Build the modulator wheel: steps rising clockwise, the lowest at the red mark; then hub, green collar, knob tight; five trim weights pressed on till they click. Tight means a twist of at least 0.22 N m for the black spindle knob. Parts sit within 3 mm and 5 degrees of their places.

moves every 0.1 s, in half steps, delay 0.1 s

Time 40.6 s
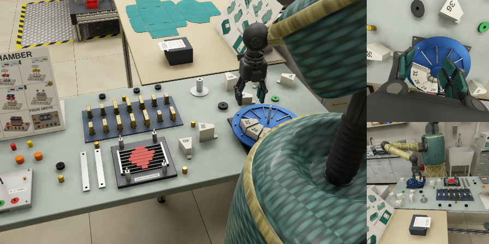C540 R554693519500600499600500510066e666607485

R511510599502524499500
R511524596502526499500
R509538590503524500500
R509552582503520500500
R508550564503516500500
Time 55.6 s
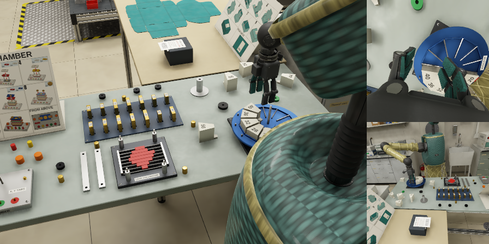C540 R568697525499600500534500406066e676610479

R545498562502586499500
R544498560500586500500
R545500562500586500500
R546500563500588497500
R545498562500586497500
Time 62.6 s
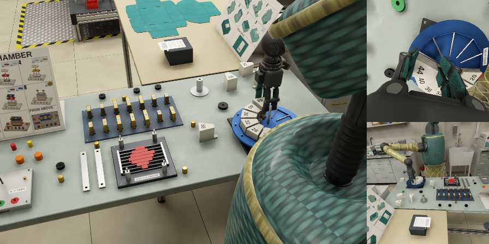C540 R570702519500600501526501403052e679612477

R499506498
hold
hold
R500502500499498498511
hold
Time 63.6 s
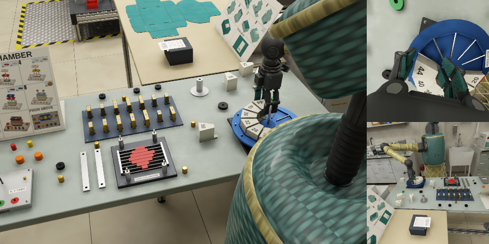C540 R570703519501600501527501404063e678612478

R499452498e509498492
R503442497500498500503
R510444497500492500500
R528458492500478500500
R551476485499458498500
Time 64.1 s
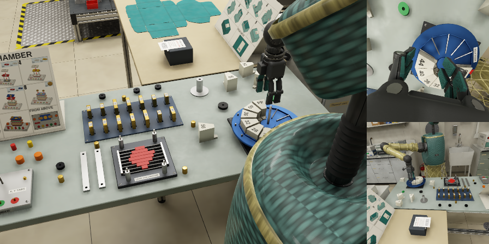C540 R571691518500600501529501404066e682611475

R573492477497440500500
R590498473497428500500
R600502469499420498500
R603506470500416500500
R599518471499418498500
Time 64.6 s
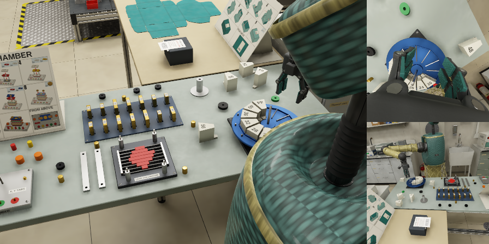C540 R592688512500600501577501437066e701627459

R597534472499420498500
R590548473499426498500
R583556474499432498500
R567550480500446497500
R544534486500466497500
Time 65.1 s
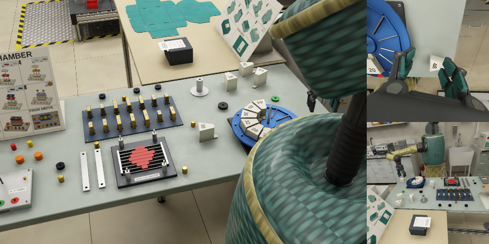C540 R618698505499600500600501505066e715656435

R522518492500482497500
R507508496500492497500
hold
hold
R499500498500500500500
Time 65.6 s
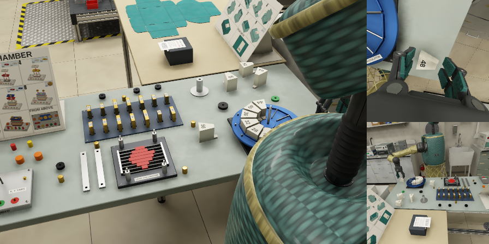C540 R625703503500600500597500522066e718663428

hold
hold
hold
R502512499
R504528499500498500500
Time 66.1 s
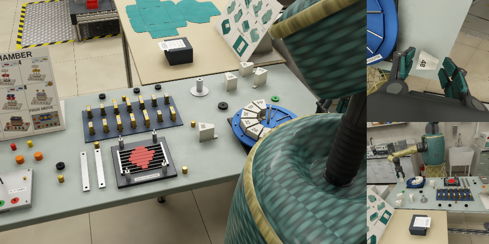C540 R625703503500600500597500522066e718663428

R504538499
R500536500
R499524498
R499510498
R500502500
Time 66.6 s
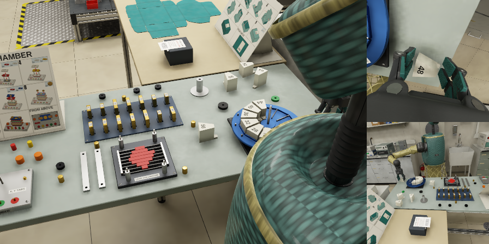C540 R626712503500600500597500523066e718664427

hold
R499498498500500500476
R499498498
hold
hold
hold
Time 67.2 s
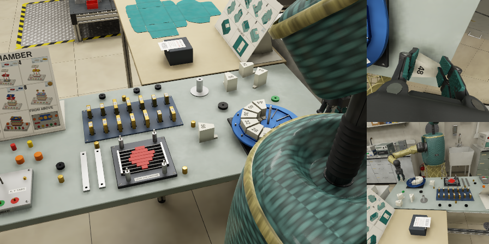C540 R626712503500600500597500523052e718664426

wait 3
R499488498
R497474500
R493452501500506500500
R487434503500516500500
R471424509499536498500
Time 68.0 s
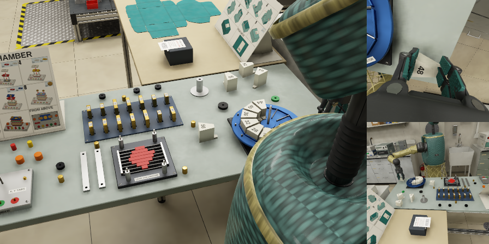C540 R625706503500600500598500522052e718663427

R454426513499556498500
R441442517500572500500
R433462518500580500500
R432480519500584500500
R432492519500586500500
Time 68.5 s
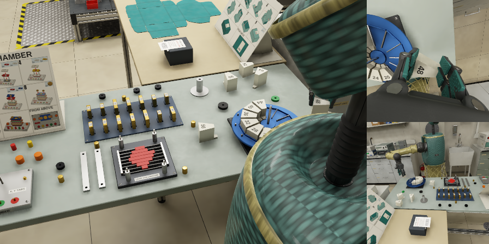C540 R612690507500600500594500467052e712648442

R432498519501588502500
R429500519501590502500
R428500520501590502500
R429500521501588502500
R433500518500584500500
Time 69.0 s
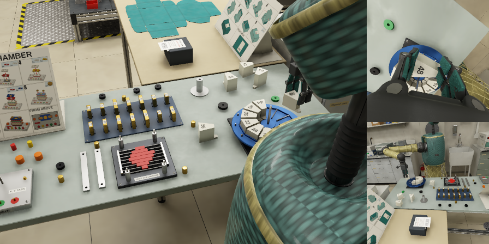C540 R591689513500600500530500404052e698624462

R439500515500578500500
R455500512501556502500e465474530
R474500507501534502500
R490500503501518502500
R496498501
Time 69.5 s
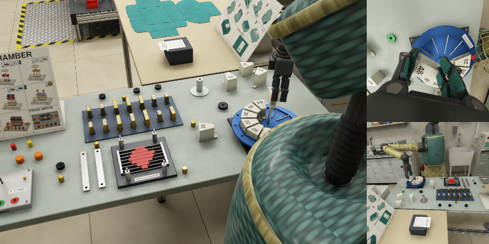C540 R579689516501600500478500403052e689616470

hold
R499498498500500500500
hold
hold
hold
R499504498501502502500
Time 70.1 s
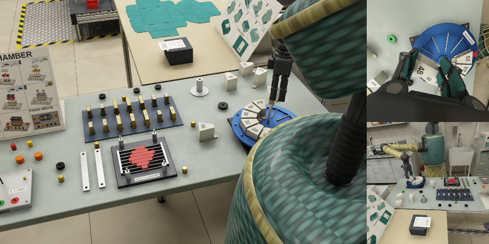C540 R579689517500600500475500403052e689616470

R499512498
R500524497
R499536498
R499542498
R499542498
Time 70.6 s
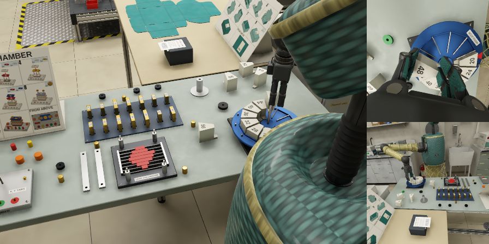C540 R579696517500600500474500403052e688617470

R500530497
R499518498
R499510498
R499506498
R500502500
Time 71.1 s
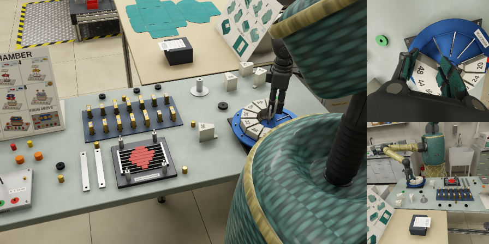C540 R579702517499600500474500403052e688618471

hold
hold
R499502498500500500511
hold
hold
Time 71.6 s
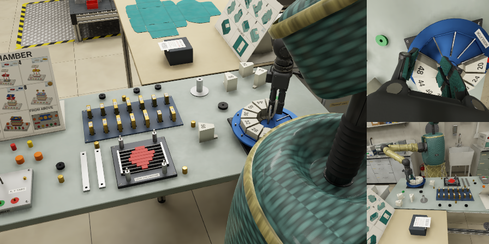C540 R579703517499600501474500403060e688618471

hold
R499496498
R499488498
R500476500
R498460504500502500500
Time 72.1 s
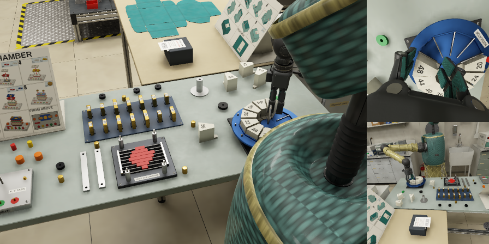C540 R579701517499600501474500403063e688618471

R496446511500504500503
R493452532499512498500
R490468556499520498500
R485484578502526499500
R484496592502530499500
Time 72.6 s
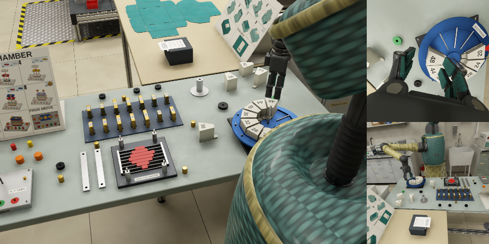C540 R577690526499600500463500407066e685613472

R483500597500534500500e442478539
R481500601500534500500e442484539
R482500602502534499500
R484500601502534499500
R484500601503536500500
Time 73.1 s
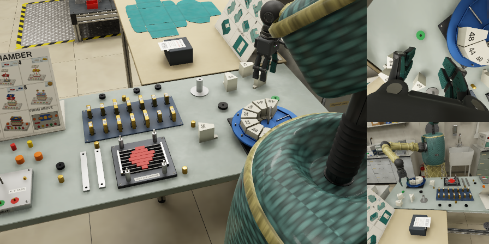C540 R572690554500600499436499423066e669607483

R484500601503536500500
R484500601502534499500
R481502601502534499500
R481512601504534499500
R484524598504534499500
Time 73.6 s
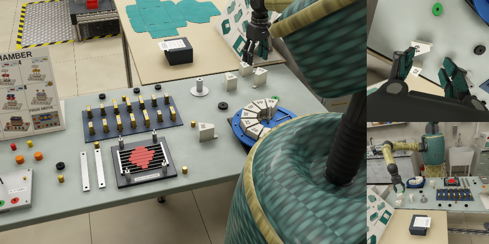C540 R567691582500600499414499449066e648605493

R486540588503532500500
R487552577502526499500
R492544555503518497500
R495526531504512499500
R498510513
